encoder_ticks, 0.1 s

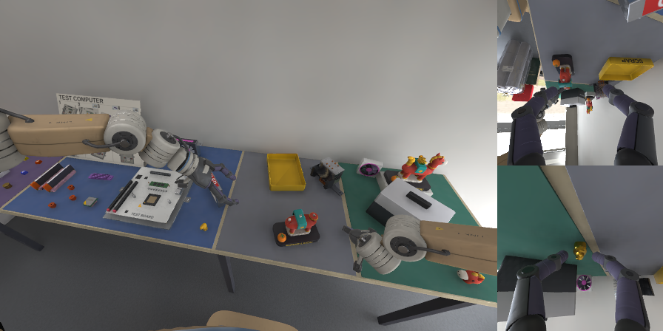R joints 67 32 -114 93 -41 -60 72, 460 -303 24, 59 -25 -76, 38 92 0, 37, tips 0 -27 146, 0 27 146. L joints 87 45 -103 104 -35 4 -14, 442 126 201, 21 -63 -74, 95 31 1, 72, tips 0 45 146, 0 -44 147. Torso joints 589. Base. Camera 98 15 659, 69 13 -71, 18 -98 0
2815,2416,750,3104,1577,1363,2863,37,0,-27,146,0,27,146,3039,2561,879,3226,1649,2099,1884,72,0,45,146,0,-44,147,589,0,0,2048

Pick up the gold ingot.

2814,2415,745,3100,1586,1365,2859,37,0,-27,146,0,27,146,3039,2561,879,3226,1649,2099,1884,72,0,45,146,0,-45,147,589,0,0,2048
